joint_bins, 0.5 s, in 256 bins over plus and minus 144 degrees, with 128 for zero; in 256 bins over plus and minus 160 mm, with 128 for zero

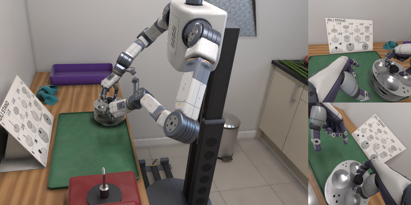R joints 21 54 -61 124 19 -56 43, 400 -159 142, 0 -1 -100, 88 47 -1, 39, tips 15 19 124, 24 74 126, 6 74 125, -10 41 64, -22 39 59. L joints 24 39 -79 119 -13 -52 115, 385 -7 147, 7 -64 -77, -99 -11 0, 61, tips 15 5 124, 15 -98 125, 6 -44 74, -10 -41 66, -22 -39 60. Torso joints 879. Base. Camera 466 1201 862, -20 -86 -48, -98 19 6

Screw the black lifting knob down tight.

153 131 106 118 176 142 69 104 128 128 128 128 128 128 128 128 128 128 128 129 129 128 129 128 128 128 128 128 128 128 162 128 128 128 128 128 128 128 128 128 128 128 128 128 128 128 127 128 128 128
